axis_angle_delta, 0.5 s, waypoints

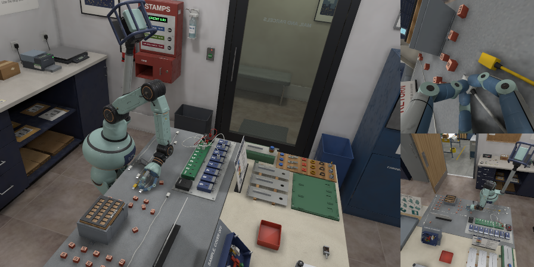R 312 -327 895, -14 -86 -50, 8 49 -87, 5, tips 0 -5 142, 13 2 144, -13 3 145. Base. Camera 885 -1425 2023, -21 82 -53, 95 30 8

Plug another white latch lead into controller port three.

position: 0.0 0.0 3.9; rotation: 0.29 -0.25 0.92 0.8; gripper: 1.2; thumb: 0.0 1.3 -0.8; index: -2.7 -1.1 -1.9; middle: 2.8 -1.1 -2.0
base: 0.0 0.0 0.1
